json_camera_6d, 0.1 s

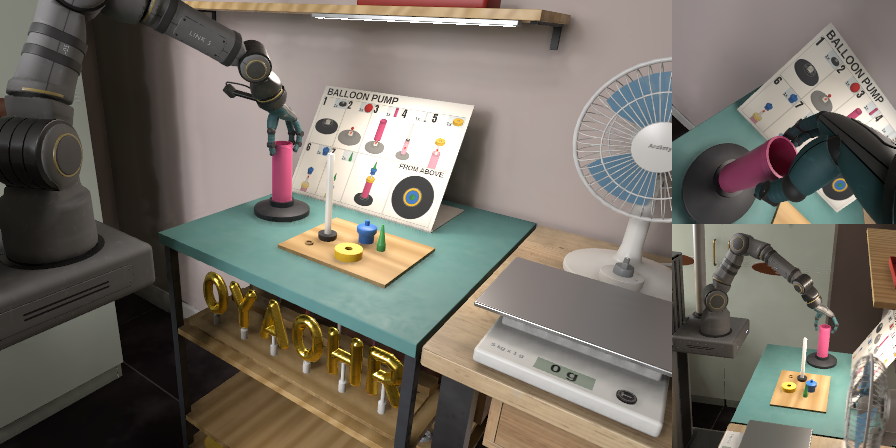R -120 -171 1099, -6 93 36, 58 -27 77, 53, tips 13 6 104, 17 72 105, 3 72 105. Base. Camera 1300, 5 -92 -38
{"arm": {"position": [-0.120, -0.171, 1.099], "rotation": [-0.815, -0.254, 0.522, 0.577, -0.266, 0.772], "gripper": 0.053, "thumb": [0.013, 0.006, 0.104], "index": [0.017, 0.072, 0.105], "middle": [0.003, 0.072, 0.105]}, "base": [0.000, 0.000, 0.000]}

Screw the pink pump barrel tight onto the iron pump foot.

{"arm": {"position": [-0.119, -0.174, 1.099], "rotation": [-0.997, -0.070, 0.039, 0.063, -0.372, 0.926], "gripper": 0.053, "thumb": [0.013, 0.006, 0.104], "index": [0.017, 0.072, 0.105], "middle": [0.003, 0.072, 0.105]}, "base": [0.000, 0.000, 0.000]}
